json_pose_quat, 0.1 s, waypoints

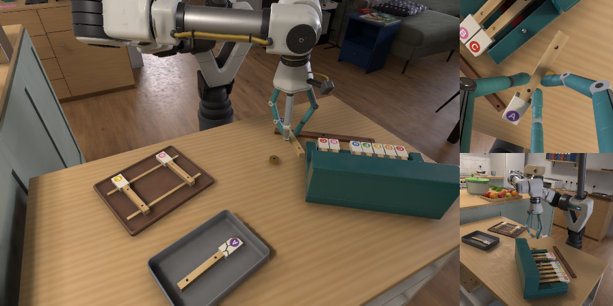R 561 -4 105, -5 12 -99, -18 -98 -11, 14, tips 0 -16 200, 9 7 199, -10 7 199. Base. Camera 1036 -367 536, -70 29 -65, 39 92 0
{"arm": {"position": [0.561, -0.004, 0.105], "rotation": [0.056, -0.994, 0.089, 0.030], "gripper": 0.014, "thumb": [0.000, -0.016, 0.200], "index": [0.009, 0.007, 0.199], "middle": [-0.010, 0.007, 0.199]}, "base": [0.000, 0.000, 0.000]}

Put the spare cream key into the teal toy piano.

{"arm": {"position": [0.586, 0.080, 0.104], "rotation": [0.044, -0.987, 0.155, 0.022], "gripper": 0.000, "thumb": [0.000, -0.012, 0.198], "index": [0.008, 0.004, 0.198], "middle": [-0.009, 0.004, 0.198]}}
